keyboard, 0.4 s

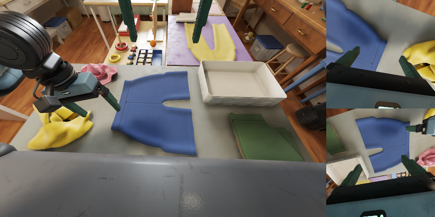R 3 106 229, 0 100 0, -100 0 4, 110. L -204 303 173, 19 98 -8, -98 18 -8, 110. Base. Camera 425, 0 86 51, 100 0 0

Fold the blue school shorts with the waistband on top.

L> d18 f2 s5 i3 e4 j6
